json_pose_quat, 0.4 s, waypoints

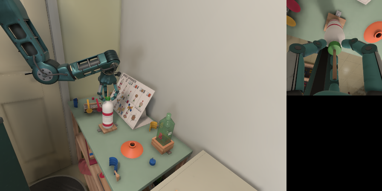R 331 -262 218, 0 0 -100, -74 -68 0, 37, tips 0 -28 153, 23 13 153, -23 13 152. Base. Camera -305 -602 587, 88 19 -43, 26 -96 11
{"arm": {"position": [0.331, -0.262, 0.218], "rotation": [0.000, 0.916, -0.402, 0.000], "gripper": 0.037, "thumb": [0.000, -0.028, 0.153], "index": [0.023, 0.013, 0.153], "middle": [-0.023, 0.013, 0.152]}, "base": [0.000, 0.000, 0.000]}

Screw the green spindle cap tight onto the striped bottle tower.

{"arm": {"rotation": [-0.002, 0.917, -0.400, -0.003], "gripper": 0.030, "thumb": [0.000, -0.023, 0.153], "index": [0.020, 0.011, 0.153], "middle": [-0.020, 0.012, 0.153]}}
